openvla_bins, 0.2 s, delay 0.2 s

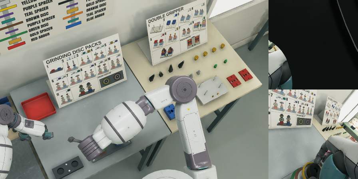R -163 247 1595, -10 48 87, 46 -75 47, 21, tips 24 29 134, 25 85 136, 9 56 78. L -438 221 1500, -11 48 87, -99 3 -15, 29, tips 24 -24 133, 25 -92 135, 9 -54 92. Base. Camera 1676, 11 -48 -87

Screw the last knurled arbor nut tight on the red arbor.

127 128 129 137 87 56 63 128 130 127 128 127 128 128 127 133 128 128 128 128 128 128 62 128 128 128 128 128 128 128 128 128 128 128 128
